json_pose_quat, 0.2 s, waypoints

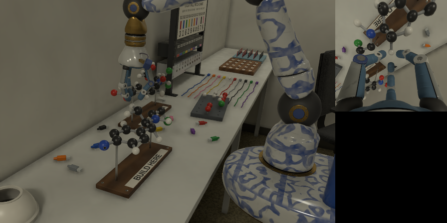R 521 94 985, 0 0 -100, 93 37 0, 27, tips 0 -21 147, 19 11 147, -19 11 146. Base. Camera 75 928 1306, 34 -87 -36, -92 -39 7
{"arm": {"position": [0.521, 0.094, 0.985], "rotation": [0.000, 0.563, 0.826, 0.003], "gripper": 0.027, "thumb": [0.000, -0.021, 0.147], "index": [0.019, 0.011, 0.147], "middle": [-0.019, 0.011, 0.146]}, "base": [0.000, 0.000, 0.000]}

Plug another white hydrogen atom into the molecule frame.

{"arm": {"position": [0.521, 0.094, 0.979], "rotation": [-0.003, 0.563, 0.827, 0.002], "thumb": [0.000, -0.022, 0.147], "middle": [-0.019, 0.011, 0.147]}}
